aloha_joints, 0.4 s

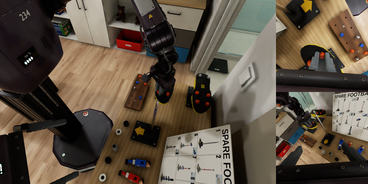R joints -38 56 67 144 -71 22 -79, 370 -241 334, 53 64 -56, 56 -76 -33, 110. L joints 113 16 -132 84 -57 25 -157, 549 116 149, 0 0 -100, -71 70 0, 15. Torso joints 736. Base. Camera 551 -282 669, -15 57 -81, 97 25 0
[1.974, 0.275, -2.306, 1.466, -0.989, 0.439, -2.743, 0.14, -0.660, 0.978, 1.176, 2.517, -1.235, 0.377, -1.386, 1.00, 0.736, 0.000, 0.000, 0.000]

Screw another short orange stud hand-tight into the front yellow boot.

[1.975, 0.273, -2.307, 1.464, -0.990, 0.443, -2.746, 0.27, -0.660, 0.978, 1.175, 2.518, -1.235, 0.377, -1.386, 1.00, 0.737, 0.000, 0.000, 0.000]
